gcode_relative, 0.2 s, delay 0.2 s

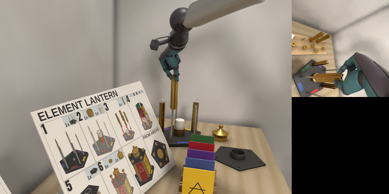R 539 -167 1064, -28 -25 -93, 69 -73 -2, 6, tips 15 32 124, 15 60 125, 7 45 63, -10 43 56, -22 42 51. Base. Camera 432 821 1255, 20 -94 -26, -98 -21 3

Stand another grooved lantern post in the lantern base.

G91 G1 X-0.2 Y-0.7 Z-2.9 A0.0 B0.0 C0.0 S0.0
